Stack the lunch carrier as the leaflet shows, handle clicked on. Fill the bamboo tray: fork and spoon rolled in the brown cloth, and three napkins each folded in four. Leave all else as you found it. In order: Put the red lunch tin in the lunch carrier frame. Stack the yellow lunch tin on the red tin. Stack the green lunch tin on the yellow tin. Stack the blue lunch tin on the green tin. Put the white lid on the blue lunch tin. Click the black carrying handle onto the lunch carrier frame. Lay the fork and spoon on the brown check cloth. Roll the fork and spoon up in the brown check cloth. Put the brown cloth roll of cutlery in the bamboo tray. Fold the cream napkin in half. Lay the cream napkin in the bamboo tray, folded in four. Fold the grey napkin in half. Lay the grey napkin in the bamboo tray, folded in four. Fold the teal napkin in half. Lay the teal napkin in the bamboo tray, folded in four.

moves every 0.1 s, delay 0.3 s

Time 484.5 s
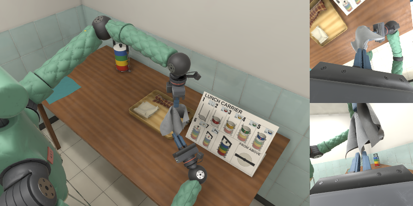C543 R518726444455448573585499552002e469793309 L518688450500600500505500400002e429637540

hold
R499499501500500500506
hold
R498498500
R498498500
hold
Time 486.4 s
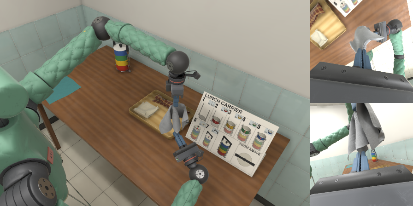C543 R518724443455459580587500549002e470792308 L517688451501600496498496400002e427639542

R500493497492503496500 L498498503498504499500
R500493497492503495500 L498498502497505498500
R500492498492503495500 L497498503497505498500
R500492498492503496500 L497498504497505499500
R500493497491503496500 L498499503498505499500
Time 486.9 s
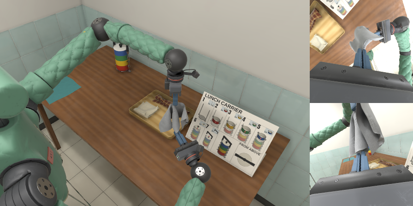C543 R519720442457477588590501544002e478781297 L517687453504600491489492401002e425643547

R500493497491502496500 L498499502498504498500
R500493497492502496500 L498499502498504498500
R499493497492503496500e513477489 L498500503497505498500
R499493498492503496500e513475488 L498500502497505498500
R500493498492504497500 L498500502498504497500
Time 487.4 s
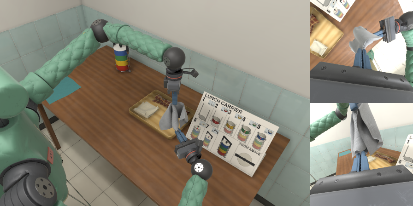C543 R520717440460495592592501540002e485768288 L517687454506599486480488403002e423646550

R499494497492504498500 L498501502498504497500
R499495497492505499500 L497502502498505498500
R499494497492505499500 L498502501498505498500
R498494497492505498500 L498501501498504497500
R499495497492505498500 L498501502498504497500
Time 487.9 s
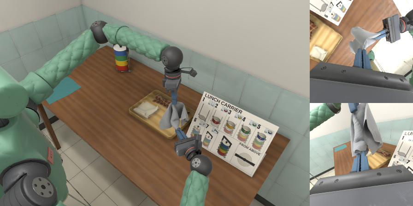C543 R520714439467510594594502533002e491754280 L517689455509598481471485406002e421650553

R498494497492505499500 L498501502498505498500
R498494497492505499500 L498501502498505498500
R498495497492505499500 L498501502498504497500
R498495497492505498500 L498502501497504497500e500507502
R499494497492505498500 L498502501498505498500
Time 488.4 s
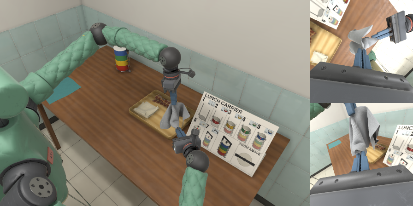C543 R520712437476525594597504523002e494742274 L516690455511597477462483409002e420654555

R499494496492505499500 L498501502498505497500
R498495496492504499500 L498501502498504497500
R498495497492504499500 L498501502498504498500
R499494497492505498500 L498501501498504498500
R499494496492505498500 L498501501497505497500
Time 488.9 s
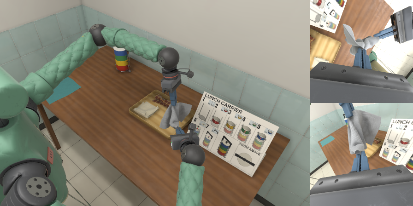C543 R520710435485538591599504514002e497733271 L516691456513595473454481413002e418656557

R498495497493505499500 L498501501498504497500
R498496498495503499500 L498500501499503498500
hold
R499498500500500500500
hold
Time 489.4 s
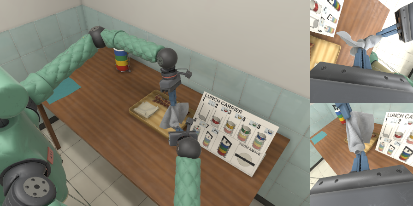C543 R520708433495552585600503504002e500725271 L516693457515593468446481418002e416661560

hold
L498499501
R497498502
L497499502
hold
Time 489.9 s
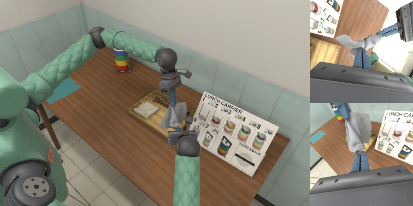C543 R520708433495552585600503504002e500725271 L516693456515593467445481419002e416661560

R498499501
hold
hold
R498496498497502499500 L498500501499502499500
R498495496493504499500 L498501501498504498500
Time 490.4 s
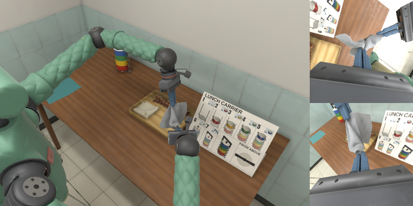C543 R520708433495552585600503504002e500725271 L516693457515593467445481419002e416661560

R498494496492505499500 L498501502498504498500
R498494497492505499500 L498502501498504498500
R499495497492505498500 L498502500498504497500
R499495496492505499500 L498502500498504496500
R498495496492505500500e508489508 L498502500498504496500
